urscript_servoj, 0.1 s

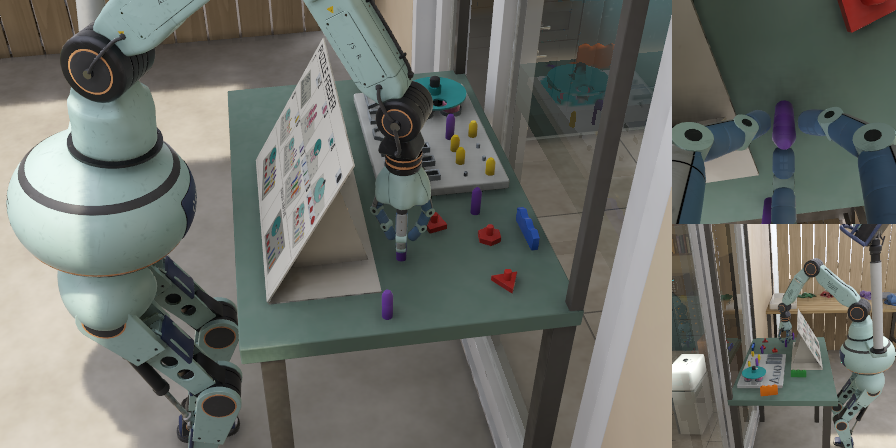R joints 24 38 104 6 32 13, 436 -206 49, 0 0 -100, 74 -67 0, 25, tips 0 -20 147, 18 10 147, -18 10 147. Torso joints 284. Base. Camera 219 -1295 978, 7 77 -63, 99 -12 -3
servoj([0.4217, 0.6548, 1.8101, 0.0971, 0.5649, 0.2329])
rq_move(210)
set_thumb([0.000, -0.020, 0.147])
set_index([0.018, 0.010, 0.147])
set_middle([-0.018, 0.010, 0.147])
set_torso([0.284])
set_base([0.000, 0.000, 0.0000])

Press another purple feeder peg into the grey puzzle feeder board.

servoj([0.4206, 0.6704, 1.8095, 0.0999, 0.5480, 0.2303])
rq_move(226)
set_thumb([0.000, -0.014, 0.147])
set_index([0.014, 0.008, 0.147])
set_middle([-0.013, 0.008, 0.147])
